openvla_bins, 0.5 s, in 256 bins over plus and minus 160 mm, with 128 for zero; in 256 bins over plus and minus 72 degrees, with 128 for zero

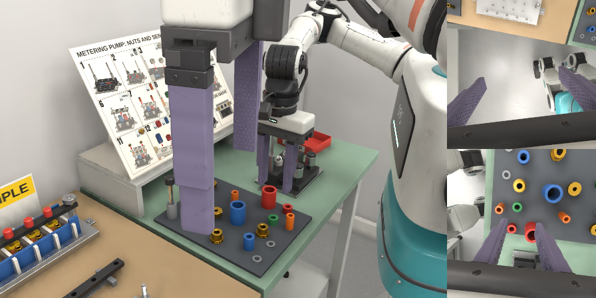R 109 70 826, 0 88 47, -80 -28 53, 48. L 2 20 353, 0 88 47, 31 -45 84, 128. Base. Camera 549, 0 -88 -47

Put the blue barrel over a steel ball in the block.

74 145 124 128 128 128 95 128 128 128 128 128 128 255 128 128 128
